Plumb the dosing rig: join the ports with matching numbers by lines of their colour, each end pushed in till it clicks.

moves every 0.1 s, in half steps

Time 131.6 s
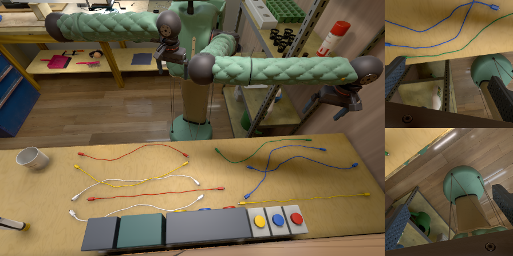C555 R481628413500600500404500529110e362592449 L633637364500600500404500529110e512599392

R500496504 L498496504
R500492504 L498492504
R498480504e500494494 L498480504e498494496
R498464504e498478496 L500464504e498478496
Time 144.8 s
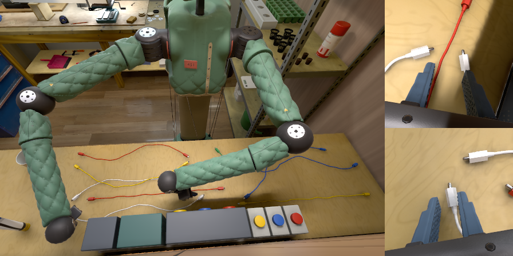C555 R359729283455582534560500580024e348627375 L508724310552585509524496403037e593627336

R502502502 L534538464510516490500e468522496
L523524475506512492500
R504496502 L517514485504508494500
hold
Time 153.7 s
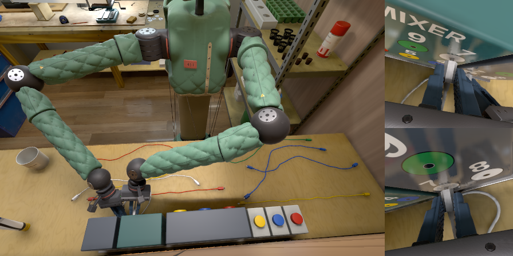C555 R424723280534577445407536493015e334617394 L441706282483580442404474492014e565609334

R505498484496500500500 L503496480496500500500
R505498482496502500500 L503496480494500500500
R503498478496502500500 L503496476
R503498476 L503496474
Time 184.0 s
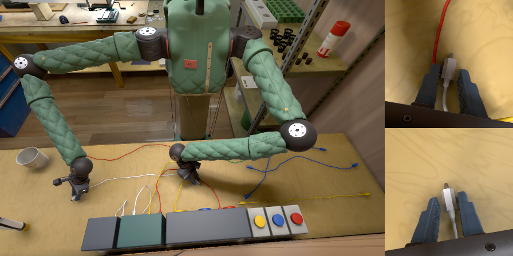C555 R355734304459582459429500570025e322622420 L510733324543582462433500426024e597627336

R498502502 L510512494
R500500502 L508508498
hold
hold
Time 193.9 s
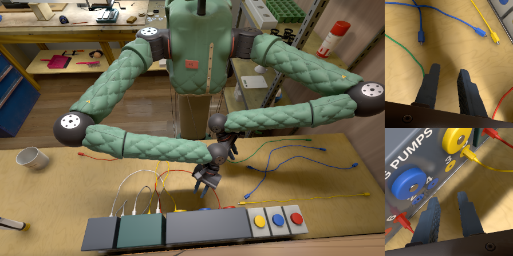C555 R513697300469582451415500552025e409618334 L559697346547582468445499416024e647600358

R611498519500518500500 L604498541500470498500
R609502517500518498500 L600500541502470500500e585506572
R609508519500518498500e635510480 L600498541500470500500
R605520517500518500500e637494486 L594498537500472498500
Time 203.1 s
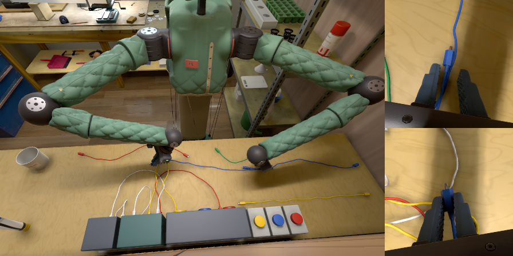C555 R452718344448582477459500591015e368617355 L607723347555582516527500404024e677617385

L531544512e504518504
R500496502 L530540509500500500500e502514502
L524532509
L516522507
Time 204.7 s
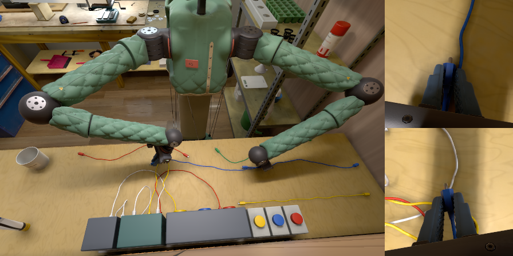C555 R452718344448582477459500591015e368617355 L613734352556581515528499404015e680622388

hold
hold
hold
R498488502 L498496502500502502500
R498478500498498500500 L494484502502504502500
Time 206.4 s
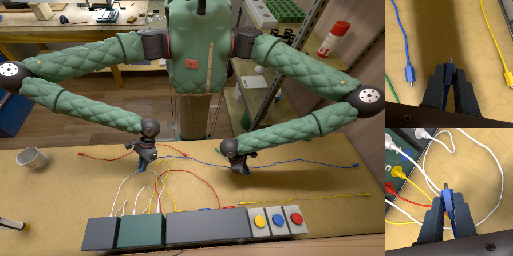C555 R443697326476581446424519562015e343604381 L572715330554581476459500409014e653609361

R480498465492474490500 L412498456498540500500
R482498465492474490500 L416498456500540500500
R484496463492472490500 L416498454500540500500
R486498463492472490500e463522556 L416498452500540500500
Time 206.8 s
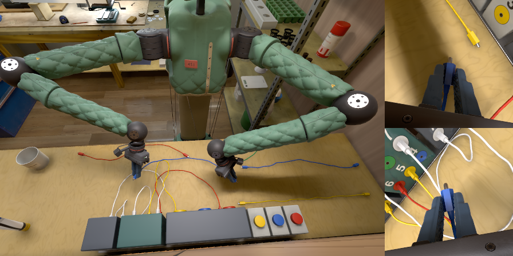C555 R438697318493579439415528545015e334609394 L554715320546580462435501424014e639608352

R484496465494474490500e467528555 L416498454498540500500
R482496465494474490500e472522551 L416498456498540500500
R484498467496474490500 L416500458500540500500
R484498465497474488500 L414498454500542500500
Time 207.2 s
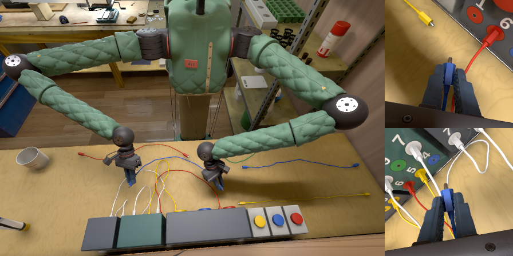C555 R435697311510577437411535528015e327613406 L536715311534580450416501445014e627606346

R484496463497474488500 L414496454498542502500
R484496465497474488500 L416498456498540502500
R484498465498472490500 L418500456498540500500
R486500463498474490500 L422502454500540500500e447496481
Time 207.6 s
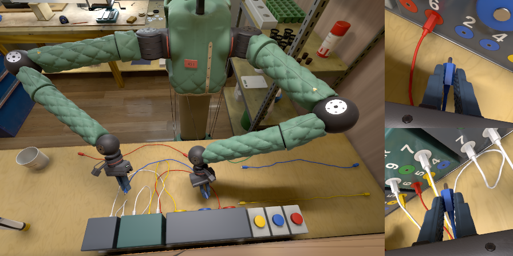C555 R431698303528575440410543510015e324614413 L518716301518579442404501471014e616605342

R490508463498476490500e500508494 L438510457500536502500
R494514466498478490500 L458518458500532502500
R498520468500482492500 L478524465498528500500
R503518472500486494500 L493524474498524500500
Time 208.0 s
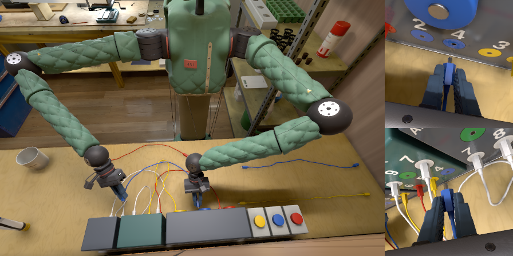C555 R429701295542572444413549498015e325614412 L510720293505579439400501493014e611605340

R505514482500490496500 L501518484500516502500
R504510492 L504512490500508502500
R502504498 L502504496
hold
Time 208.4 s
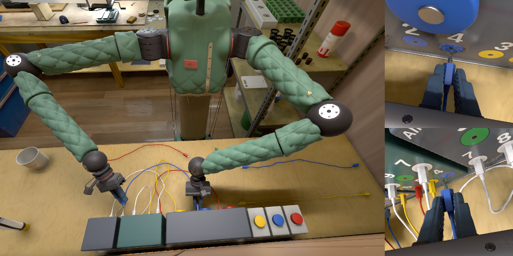C555 R429704293544571446413550495015e326614409 L510723290501579439400500498014e612607340

hold
hold
R504496504500498500500
hold
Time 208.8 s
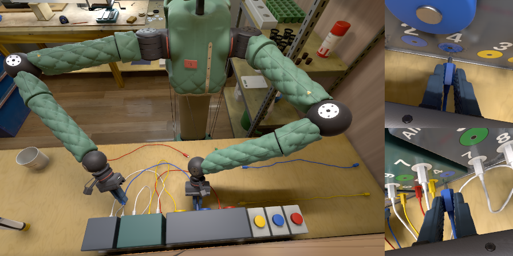C555 R429704293545571446414550494015e326614409 L510723290501579439400500498014e612607340

L506498502
L508498502
hold
hold
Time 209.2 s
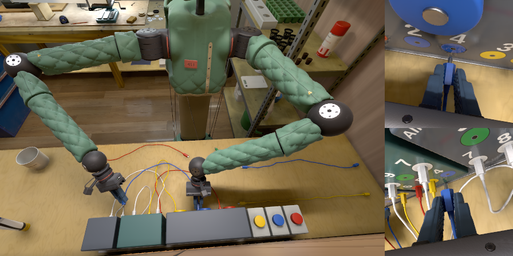C555 R429703293545571446414550494015e326614409 L510723290501579439400500498014e613607341

hold
R506502502
R510508502
R516518503
R520528503
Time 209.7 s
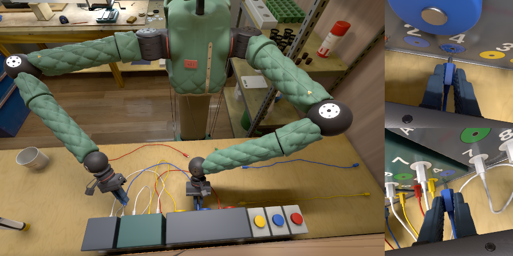C555 R430706293545571446414550494015e326615408 L510723290501579439400500498014e613607341

R528540503
R532548504
R534550502
R532548500
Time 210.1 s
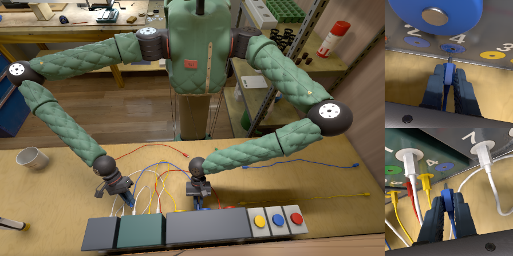C555 R436715293545571446414550494015e329619402 L510723290501579439400500498014e613607341

R530542493
R525534487
R517518481
R511510478
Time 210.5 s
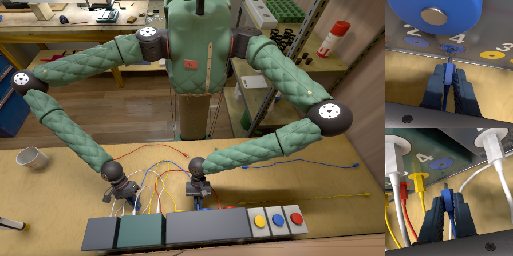C555 R440723290545571446414550494015e333624395 L510723290501579439400500498014e613607341

R507500482
R505498488
hold
hold
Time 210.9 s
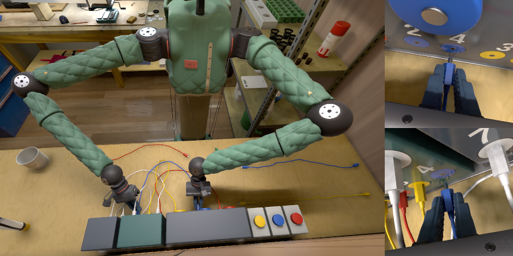C555 R441723286545571446414550494015e334624393 L510723290501579439400500498014e613607341

hold
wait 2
R506496504
hold
hold
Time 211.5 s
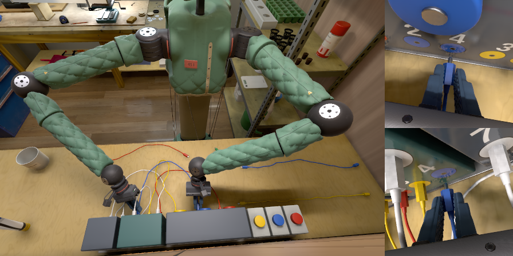C555 R441723286545571446414550494015e334624393 L510723290501579439400500498014e613607341

hold
R504498496 L502496498
R504498490 L500496492502500500500
R505498488 L501496488
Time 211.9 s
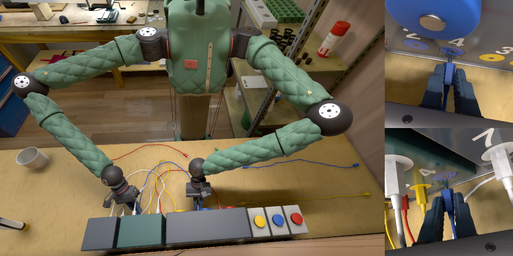C555 R442723285545571446414550494015e335624392 L510723289502580440400500498014e613607341

R502498490 L502498490
R502498492 L502498490
R504496492 L502496490
R504496490 L503496488
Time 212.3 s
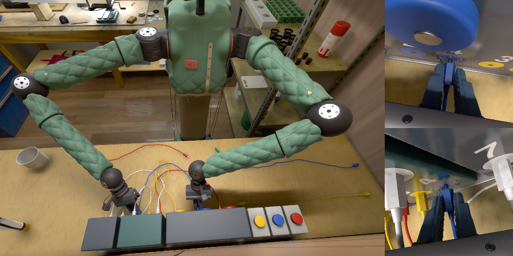C555 R442723282545571446414550494015e336624390 L510723287501580440400500498014e612607340

R505496486 L505496486
R505498484498500500500 L505498484498500500500
R505498482496502500500 L505498478496500500500
R505498480 L505498476494500500500
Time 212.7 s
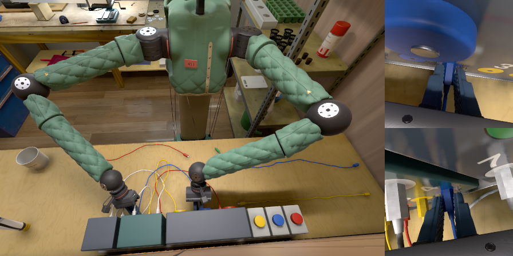C555 R442723280545571446414550494015e337624388 L510723285501580440400501498014e612607340

R505496478496502500500e517500475 L505496476
R505496476 L505496474
hold
R503496484 L503496480
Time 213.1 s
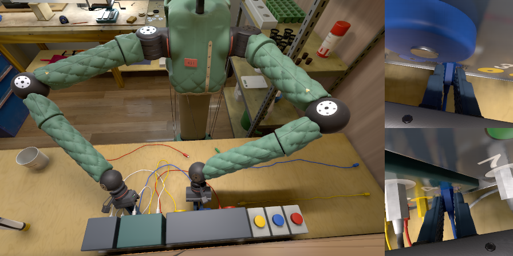C555 R442723280545571446413550494015e339623386 L510723285501580440400501499014e612607340

R502496490 L503496488
R502496496498502500500 L502496494496500502500
R504496502500500500500 L502496500498500502500
R504496504 L504496502
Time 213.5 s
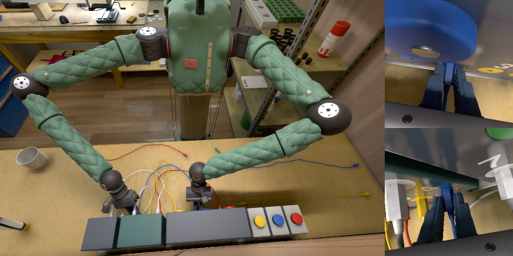C555 R442723280545571446414550494015e338623387 L510723285501580440400500499014e612607340

R504496506 L504496504
hold
hold
R504496506500500500510 L504496504500498500510
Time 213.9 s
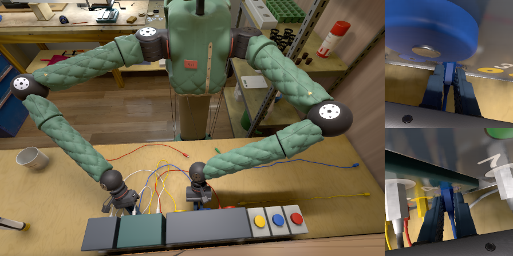C555 R442723280545571446414550494015e337623389 L510723285501580440400500499014e613607341

hold
hold
L502496504
R500494506 L502494508
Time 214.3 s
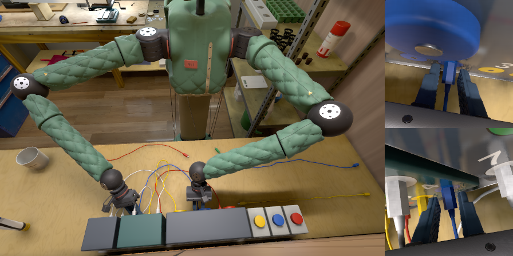C555 R442723281545571446414550494025e337623389 L511723285501580440400500498024e613607341

R498488510 L499490516
R491474520 L502482532500498500500
R483456529 L505472554500494500500e496486500
R476440539 L516464575500488500500
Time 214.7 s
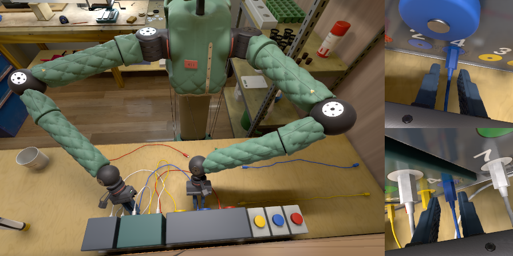C555 R439717285545571446414550494025e334621393 L511719293503580440400500495024e614605341

R468428545 L532460590500482500500
R470430547 L546468584500478500500
R474432541500504500500 L551478566500478500500
R486444539502510502500 L550490546502480500500
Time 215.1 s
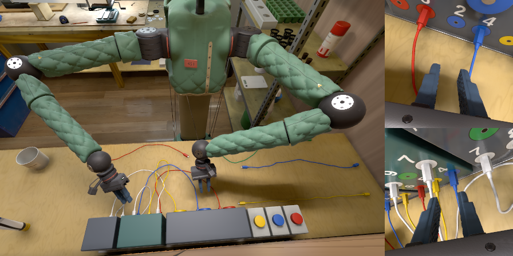C555 R432703294544571445413550495025e327616407 L520713308511580441402500481024e620602344

R498456536502516504500 L549496532502482498500
R516468537502524506500e500502500 L549498528502482498500
R534480540500532506500e507506474 L551498528500480500500e520504509
R552486543500536508500 L553498533500478500500
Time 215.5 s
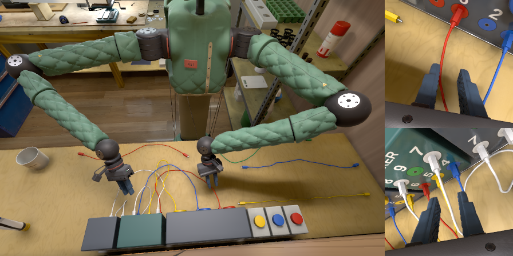C555 R435698300533573440412547509025e325616410 L528713313518580443405500470024e626602346

R566492547502540508500 L556498535500478500500
R570494547502540508500 L556498535500478500500
R570496547502540508500 L558498535500478500500
R570496545502540508500e565508391 L556498537500478500500
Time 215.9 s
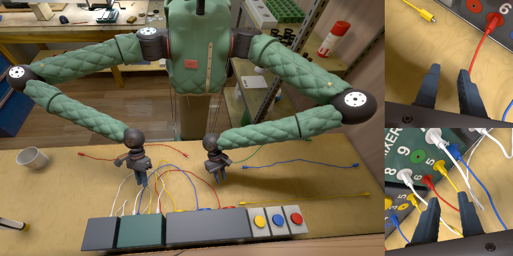C555 R448697309511575434416542534025e332619396 L539713319527580447410500456024e633603349

R570498545504542508500e578510382 L556498537502476500500
R570498547504542508500e590508378 L556498535502476500500
R568498547504540506500 L556498535500478500500
R568496547506540506500 L558496535500478500500
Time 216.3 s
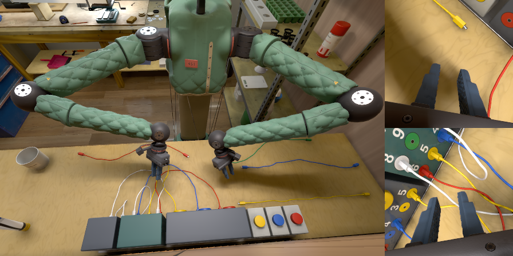C555 R463697319486576437429537560025e349620373 L552713327535581453420500440024e640604353

R568500549506540506500 L558500537500478500500
R568496547506540506500 L558498535500478500500
R566496547506540506500e618516410 L560498537500478500500
R562498547508540506500e620490416 L562498537500478500500e543504530
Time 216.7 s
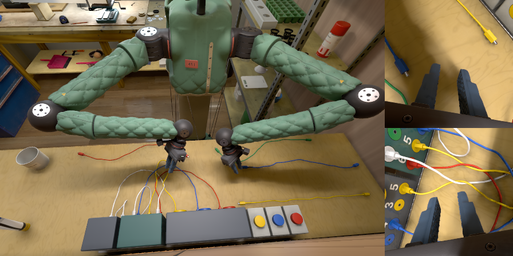C555 R477697328466578447448531579025e371625353 L565713334542581459430500428024e649606359

R560496545508540504500e620466424 L564496535500478500500e543500532
R558494545508540504500e621454432 L564494535500478500500
R558498547508540504500 L564500537500478500500
R558498547508540502500 L564498537500478500500
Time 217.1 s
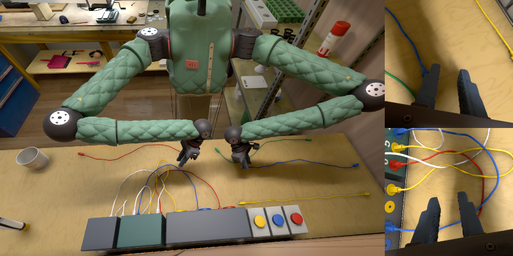C555 R489697337451579463471525592025e394618339 L578713340547581466442500419024e659606367

R558500547508542500500 L560498535500478500500
R558498547508542500500 L558496535500476500500
R558498545508540500500e604432467 L556498535500476500500e540502540
R558498547510540500500e638316466 L558498537502478500500
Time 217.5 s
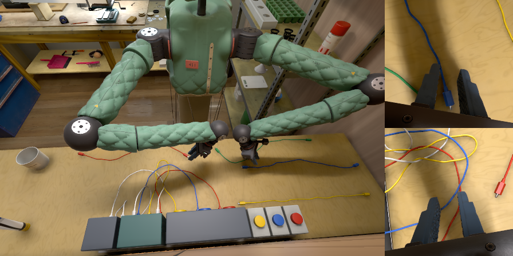C555 R501697346443581483498520598025e412621333 L591713347552581474456499410024e670607376

R560492545508540500500e643314481 L558496537500478500500
R564496549508542498500e605406491 L560498537500478500500
R562500547508542496500e562494493 L556498535500478500500
R556506543508540496500e539532490 L551494532500478498500
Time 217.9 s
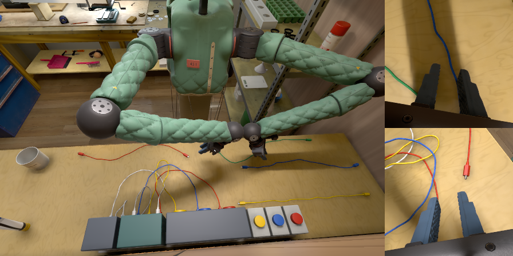C555 R515697355442581505527514595025e434597330 L604713354555582483471499404024e679607387

R554522543508540496500e543554490 L549496532500478498500
R558540545508540494500e541566490 L551496532500478500500
R566558547508540494500 L554498535500478500500e547530572
R566572545506538494500 L554498535500478500500e545540574
